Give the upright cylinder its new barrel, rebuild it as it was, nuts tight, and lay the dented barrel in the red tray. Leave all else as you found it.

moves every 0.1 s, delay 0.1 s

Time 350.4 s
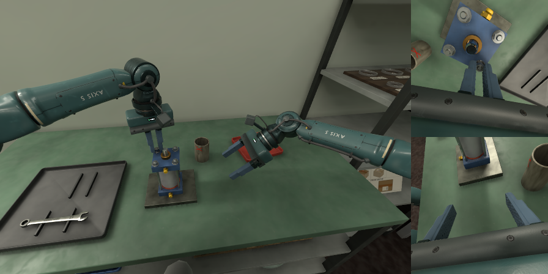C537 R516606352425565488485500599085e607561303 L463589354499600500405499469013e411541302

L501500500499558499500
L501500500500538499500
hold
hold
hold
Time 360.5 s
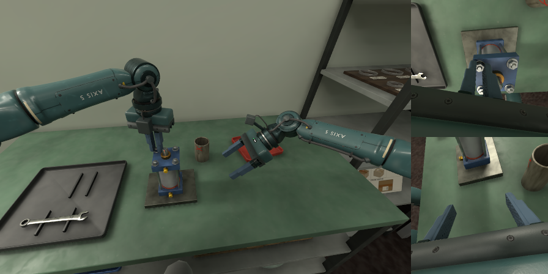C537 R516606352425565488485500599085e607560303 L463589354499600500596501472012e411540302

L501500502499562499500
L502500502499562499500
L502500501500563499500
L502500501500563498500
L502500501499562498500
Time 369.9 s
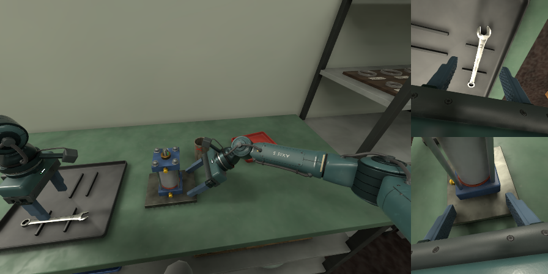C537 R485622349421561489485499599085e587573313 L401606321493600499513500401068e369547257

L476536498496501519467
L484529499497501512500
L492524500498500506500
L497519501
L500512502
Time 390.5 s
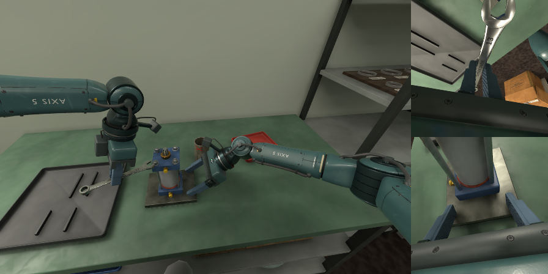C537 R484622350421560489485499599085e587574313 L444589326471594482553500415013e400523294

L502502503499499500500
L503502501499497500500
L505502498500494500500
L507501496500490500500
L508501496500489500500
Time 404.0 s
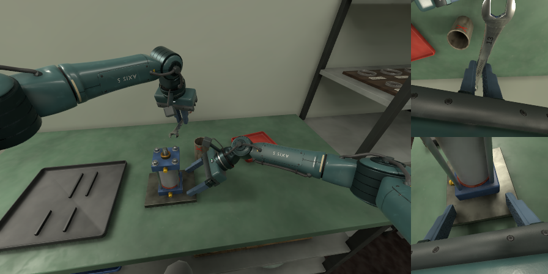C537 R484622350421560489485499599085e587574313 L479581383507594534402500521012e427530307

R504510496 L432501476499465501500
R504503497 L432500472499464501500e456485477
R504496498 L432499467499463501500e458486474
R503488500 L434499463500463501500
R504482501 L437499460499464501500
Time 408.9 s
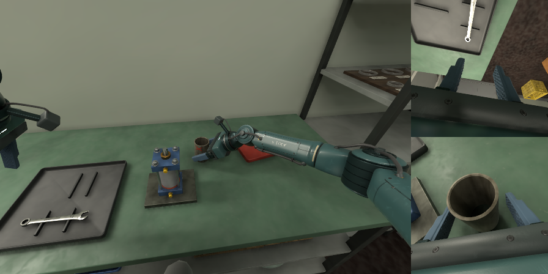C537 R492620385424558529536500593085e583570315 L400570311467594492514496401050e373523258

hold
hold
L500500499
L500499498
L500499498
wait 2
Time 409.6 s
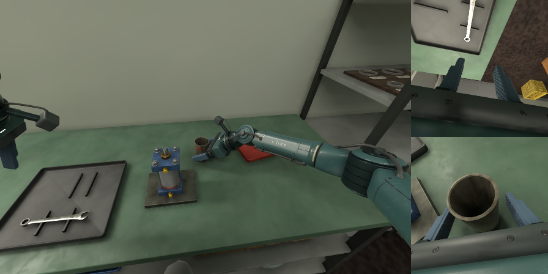C537 R492620385424558529536500593085e583570315 L401570311467594492514496401050e373523257

hold
R500500500500500500460
R500500500500500500460
R500500500500500500460
R500500500500500500460
R500500500500500500460
R500500500500500500460
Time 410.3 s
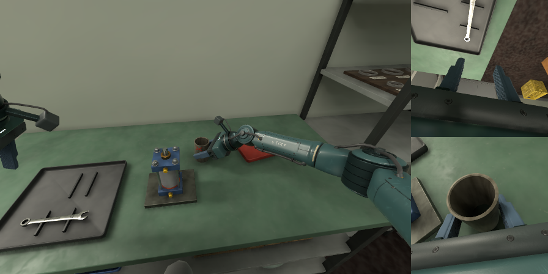C537 R492620385424558529536500593057e583570315 L401570311467594492514496401050e373523257

R500500500500500500490
R500500500500500500490
R500500500500500500490
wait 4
R500490500
R501479500499499499500
R506466500498494495500
R514463498497488489500
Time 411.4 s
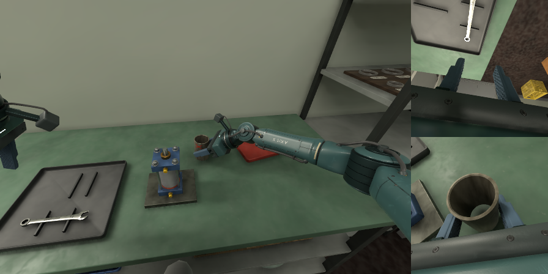C537 R492616385424559529536500593056e584568315 L401570311467594492514496401050e372523257

R527471497496478479500
R539485495496469470500
R547494495498463465500
R550500497502462463500
R551502500508463463500
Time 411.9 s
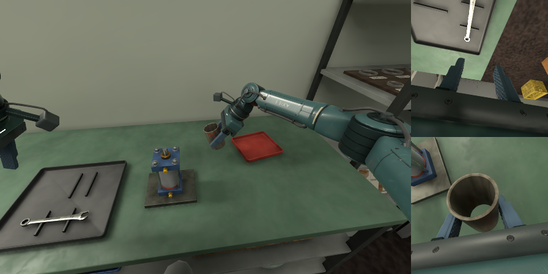C537 R508605384450587498494499600056e576552321 L401570311467594492514496401050e373523257

R551502503513463465500
R551501506518463467500
R551500509522464469500e527477493
R550498511526464473500
R546496511527465477500
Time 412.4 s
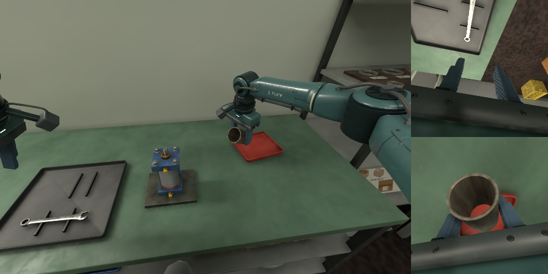C537 R535605386511599512432499574056e575540322 L401570311467594492514496401050e373523257

R537496509525470483500
R525497507519477489500
R512498504511487495500
hold
hold
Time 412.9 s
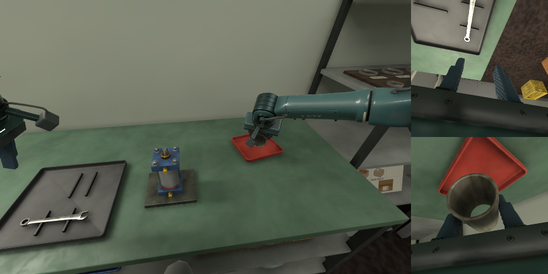C537 R551604391520581555406500534056e594535314 L401570311467594492514496401050e372523257

R500500500
R501501501
R502506505
R503513511
R506524519
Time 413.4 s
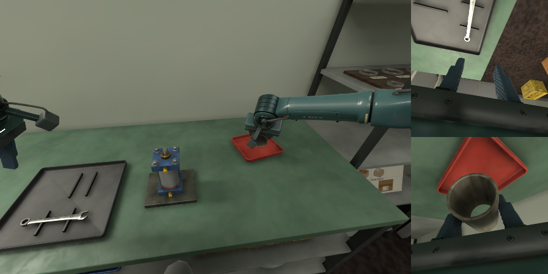C537 R552605392519581555406500534056e594536314 L401570311467594492514496401050e372523257

R508530524
R506527520
R504522513
R502516506
R501514503
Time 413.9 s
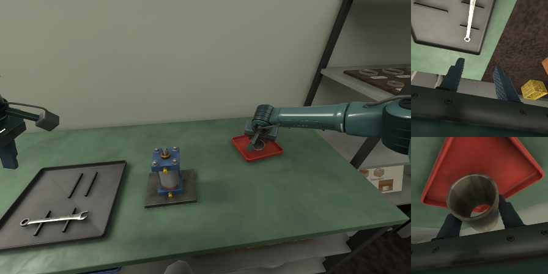C537 R555618401519581555406500534056e588544317 L401570311467594492514496401050e373523257

R500512502
R500511501500500499500
R500507500
hold
hold
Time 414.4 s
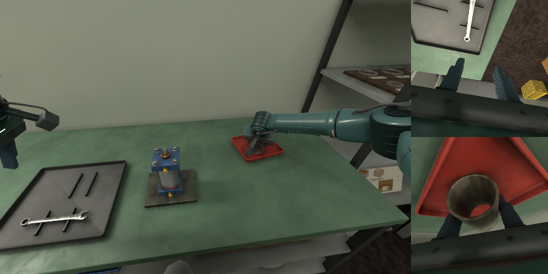C537 R555623402520581555406500533056e586547318 L401570311467594492514496401050e373523257

R500500500
hold
hold
hold
R500501500500500500524
hold
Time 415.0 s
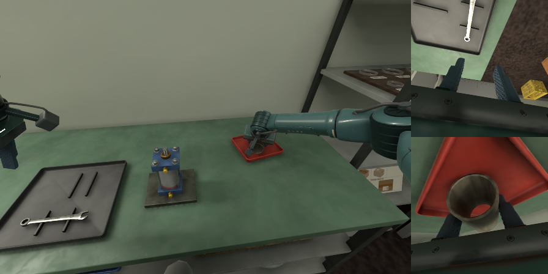C537 R555623402520581555406501533056e586547318 L401570311467594492514496401050e373523257

hold
hold
hold
hold
R500499501
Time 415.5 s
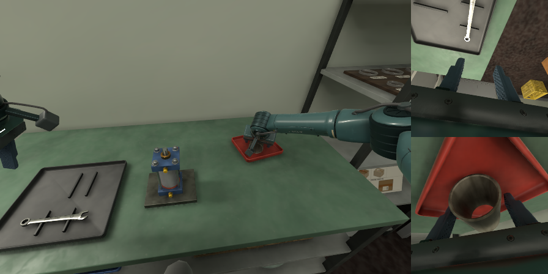C537 R555623402520581555406501533080e586547318 L401570311467594492514496401050e373523257

R500493500
R500484499
R499467497
R497452494
R495440488
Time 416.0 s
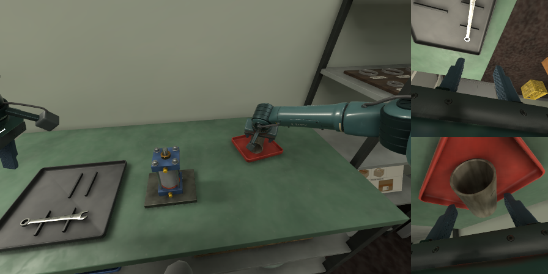C537 R555613402520581555406500533080e588543317 L401570311467594492514496401050e372523257

R493435482
R492437479
R492442478
R493454482
R496469488
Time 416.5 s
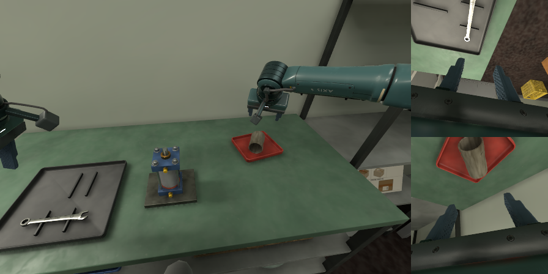C537 R551581392520581556406500534080e595528312 L401570311467594492514496401050e373523257

R498485494499500501500e500489497
Re500494498
R500500500500500500500
hold
hold
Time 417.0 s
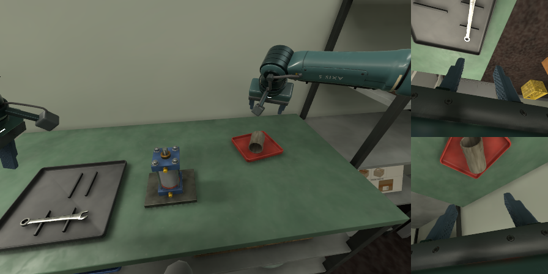C537 R551575390520581555406500534080e596524310 L401570311467594492514496401050e373523257

hold
hold
hold
hold
hold
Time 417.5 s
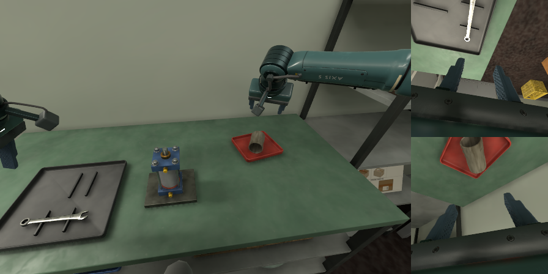C537 R551575390520581555406500534080e596524310 L401570311467594492514496401050e373522257

hold
hold
hold
hold
hold
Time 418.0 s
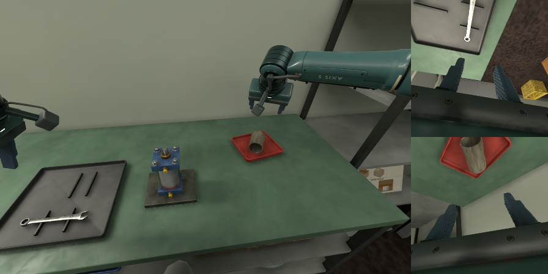C537 R551575390520581555406500534080e596524310 L401570311467594492514496401050e373522257

done
